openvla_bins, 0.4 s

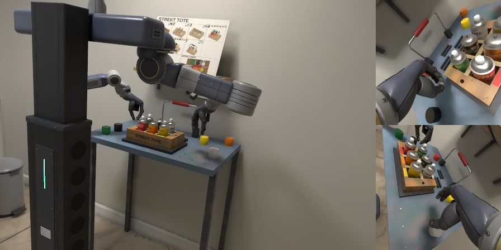R 49 20 1288, -12 96 27, -37 -29 88, 60, tips 15 9 124, 24 84 125, 6 84 126, -10 40 66, -21 40 59. L -274 -40 1488, -6 96 28, -80 12 -58, 6, tips 15 -35 124, 23 -55 125, 6 -59 125, -10 -40 63, -21 -39 56. Base. Camera 460, 11 -96 -25

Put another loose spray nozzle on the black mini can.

177 167 130 123 150 132 159 128 128 128 128 128 128 128 128 128 128 128 128 128 127 129 183 94 92 128 115 125 0 127 127 127 128 128 128 128 129 127 128 128 126 128 128 127 128 128 128
